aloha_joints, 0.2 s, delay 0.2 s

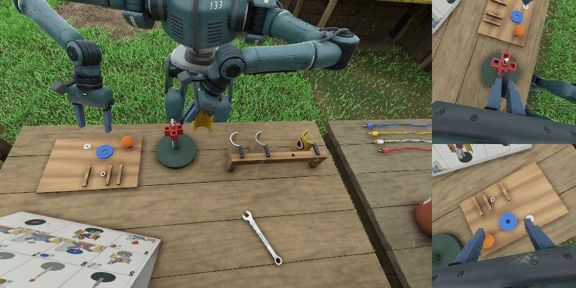R joints 117 60 -123 122 -110 65 72, 477 -264 933, 47 -4 -88, -9 -100 -1, 74. L joints 103 37 -95 110 -78 61 -3, 438 24 991, 12 -45 -88, -97 -25 -1, 11. Torso joints 344. Base. Camera 833 96 1462, -55 3 -84, -9 99 10
[1.802, 0.639, -1.664, 1.917, -1.362, 1.064, -0.054, 0.10, 2.049, 1.054, -2.139, 2.130, -1.926, 1.128, 1.251, 0.67, 0.344, 0.000, 0.000, 0.000]

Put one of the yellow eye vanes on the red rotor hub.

[1.793, 0.621, -1.675, 1.905, -1.384, 1.050, -0.030, 0.00, 2.049, 1.054, -2.139, 2.131, -1.926, 1.128, 1.252, 0.67, 0.344, 0.000, 0.000, 0.000]
